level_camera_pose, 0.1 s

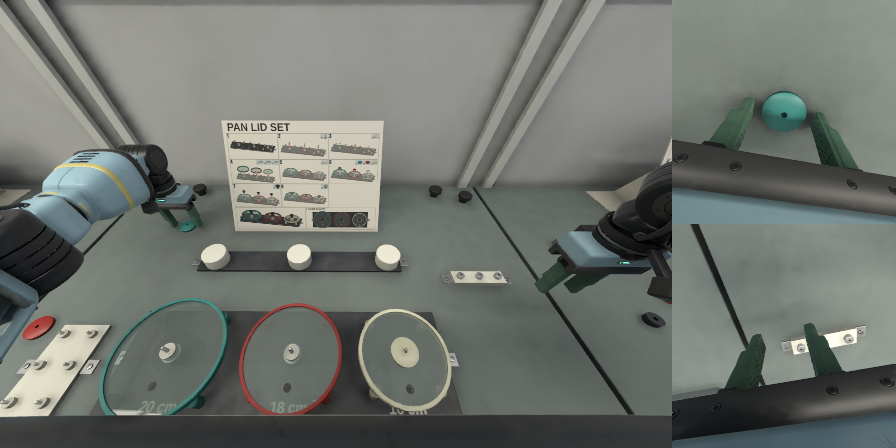R 405 370 203, 0 100 0, -100 0 1, 44. L -448 479 468, 0 100 0, -100 0 1, 64. Base. Head 0 46. Camera 496, 0 72 70, 100 0 0
R601592301500600500400500501044 L388620367500600500400500501064 B500500500 E500500

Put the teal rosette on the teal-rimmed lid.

L388621367500600500400500501064
